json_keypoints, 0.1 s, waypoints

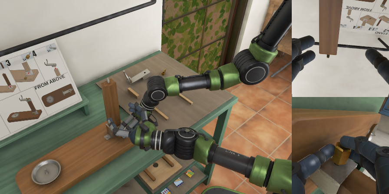R 590 74 70, 45 69 -56, -3 64 77, 10, tips 0 -15 145, 12 8 144, -12 17 147. L 556 129 245, 88 -48 1, 48 88 -2, 72, tips 0 45 145, 12 -44 147, -12 -44 147. Base. Camera 264 657 859, 27 -69 -67, -94 -35 -1
{"right": {"points": [536.0, -9.0, 137.4, 590.1, 64.5, 58.1, 589.2, 84.1, 81.4], "thumb": [0.0, -15.1, 144.5], "index": [11.5, 8.2, 144.0], "middle": [-11.5, 16.5, 146.6]}, "left": {"points": [450.7, 186.2, 244.3, 578.0, 169.1, 244.0, 534.0, 88.4, 246.0], "thumb": [0.0, 45.2, 145.4], "index": [11.5, -43.8, 146.7], "middle": [-11.5, -43.8, 146.6]}, "base": [0.0, 0.0, 0.000]}

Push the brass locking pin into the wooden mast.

{"right": {"points": [544.3, -14.3, 137.4, 598.4, 62.5, 62.1, 597.7, 75.3, 77.4], "thumb": [0.0, -5.7, 140.5], "index": [11.5, 5.6, 143.3], "middle": [-11.5, -1.2, 138.9]}, "left": {"points": [450.7, 185.0, 243.6, 578.0, 167.8, 243.3, 534.1, 87.3, 245.3], "thumb": [0.0, 45.4, 145.4], "index": [11.5, -43.8, 147.0], "middle": [-11.5, -43.8, 147.0]}, "base": [0.0, 0.1, -0.001]}
